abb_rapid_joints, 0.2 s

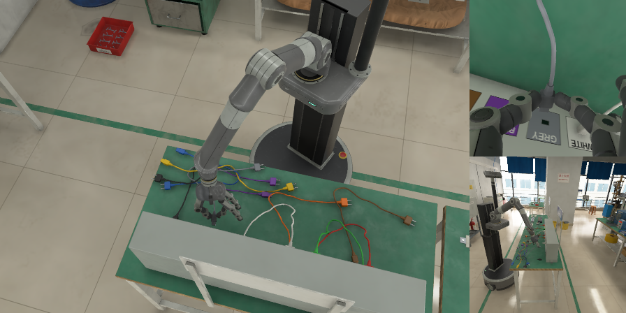R joints -6 51 -13 95 -116 -35 4, 708 26 886, 26 24 -93, -71 70 -2, 16, tips 0 -21 175, 30 99 175, 0 18 177, -30 100 174. Torso joints 843. Base. Camera 1091 554 2471, -35 -35 -87, -64 77 -5
MoveAbsJ [-5.6,51.1,-13.0,95.3,-115.8,-35.0,4.3], vmax, fine, tool0;
g_MoveTo 15.7;
Set_thumb [0.0,-20.7,174.5];
Set_index [30.3,99.1,174.8];
Set_middle [0.0,18.3,176.9];
Set_ring [-30.3,99.9,174.3];
Set_torso [843.5];
Set_base [0.0,0.0,0.0];

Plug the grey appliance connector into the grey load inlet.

MoveAbsJ [-9.9,49.5,-13.0,99.6,-113.5,-29.1,7.5], vmax, fine, tool0;
g_MoveTo 0.7;
Set_thumb [0.0,7.3,161.5];
Set_index [30.3,97.1,174.8];
Set_middle [0.0,-23.7,152.9];
Set_ring [-30.3,96.9,175.3];
